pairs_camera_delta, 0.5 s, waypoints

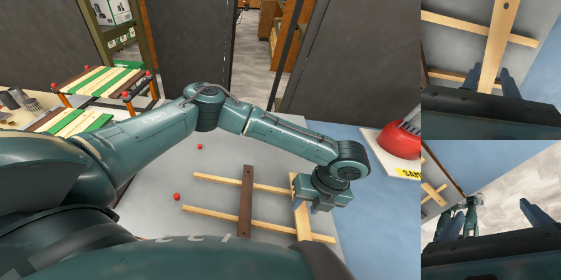R 477 187 174, 0 71 70, 87 35 -35, 110. L 261 187 473, 0 71 70, 98 15 -15, 40. Base. Head 30 45. Camera 515, 0 -71 -70

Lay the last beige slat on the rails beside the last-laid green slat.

R: position x=+0 y=+0 z=+0 | L: position x=+0 y=+10 z=+12 rotation rx=-0.1 ry=-0.2 rz=-0.1 | base forward=+0 left=+0 turn_left=+0.0
